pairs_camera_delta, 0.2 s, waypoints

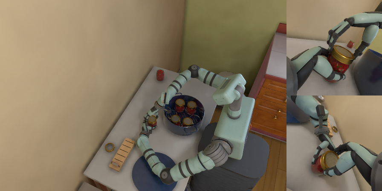R 62 164 1719, 4 65 76, -95 25 -17, 57, tips 12 5 105, 18 75 105, 3 75 105. L 65 197 1756, 74 -25 62, 63 57 -52, 59, tips 13 -5 105, 18 -77 106, 3 -78 105. Base. Camera 2345, -4 -65 -76

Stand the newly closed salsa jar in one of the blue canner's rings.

R: position x=-1 y=+0 z=-1 rotation rx=+1.1 ry=+16.6 rz=+19.3 grip=-15 thumb thumb_x=+4 thumb_y=+41 thumb_z=-11 index index_x=-1 index_y=-30 index_z=-5 middle middle_x=+0 middle_y=-16 middle_z=-3 | L: position x=+0 y=+0 z=+0 rotation rx=+0.1 ry=-0.1 rz=-0.1 grip=-15 thumb thumb_x=+1 thumb_y=-30 thumb_z=-5 index index_x=-1 index_y=+17 index_z=+0 middle middle_x=+0 middle_y=+13 middle_z=-1 | base forward=+0 left=+0 turn_left=+0.0
